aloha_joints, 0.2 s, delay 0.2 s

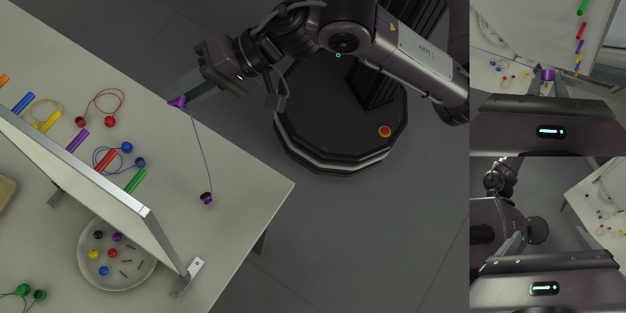R joints 164 22 -126 78 78 98 35, 310 -5 706, -3 43 -90, 100 2 -2, 110. L joints 88 56 -52 90 -70 -22 -168, 686 296 504, 85 -13 -51, 51 -9 86, 25. Torso joints 728. Camera 756 674 1168, -15 -35 -93, -92 40 0
[1.542, 0.980, -0.909, 1.571, -1.214, -0.383, -2.938, 0.22, 2.869, 0.387, -2.191, 1.356, 1.369, 1.709, 0.609, 1.00, 0.728]

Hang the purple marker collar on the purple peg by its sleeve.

[1.952, 0.960, -1.426, 1.470, -1.062, -0.161, -3.001, 0.00, 2.868, 0.388, -2.187, 1.356, 1.365, 1.711, 0.608, 1.00, 0.728]
